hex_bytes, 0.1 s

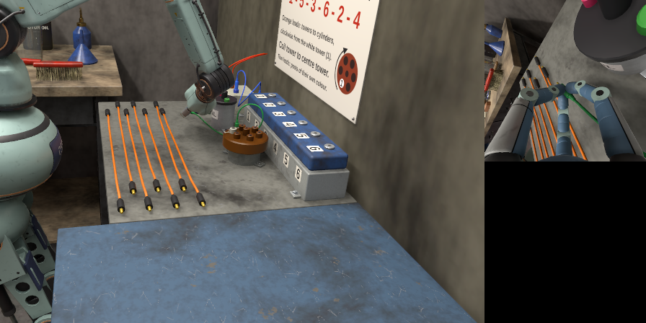R -114 490 1401, -30 60 75, 31 80 -52, 6, tips 0 -9 144, 11 3 145, -13 3 145. Base. Camera 552, 4 42 91, 100 -8 0

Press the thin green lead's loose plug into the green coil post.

81A78C79D7C07E8735FFF800800800800800800800800800800800800
